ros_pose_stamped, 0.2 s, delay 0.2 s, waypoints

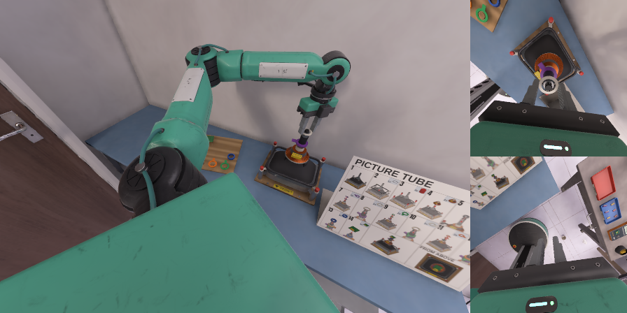R 454 -292 339, 1 0 -100, 17 -99 0, 18. L 569 335 284, 0 0 -100, 97 -26 0, 40. Base. Head 59 47. Camera 96 68 643, 35 59 -73, 86 -52 0
right_pose: {position: {x: 0.4539, y: -0.2917, z: 0.3390}, orientation: {x: 0.996, y: 0.086, z: 0.003, w: 0.002}}
right_gripper: {position: 0.0179}
left_pose: {position: {x: 0.5688, y: 0.3349, z: 0.2843}, orientation: {x: 0.793, y: 0.609, z: -0.001, w: 0.000}}
left_gripper: {position: 0.0395}
base: {forward: 0.0000, left: 0.0000, turn_left: 0.000}
head: {pan: 1.030, tilt: 0.819}

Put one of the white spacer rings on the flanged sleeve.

right_pose: {position: {x: 0.4541, y: -0.2920, z: 0.3388}, orientation: {x: 0.997, y: 0.083, z: 0.003, w: 0.003}}
left_pose: {position: {x: 0.5687, y: 0.3350, z: 0.2641}, orientation: {x: 0.793, y: 0.609, z: -0.001, w: 0.001}}
left_gripper: {position: 0.0297}
head: {pan: 1.027, tilt: 0.819}
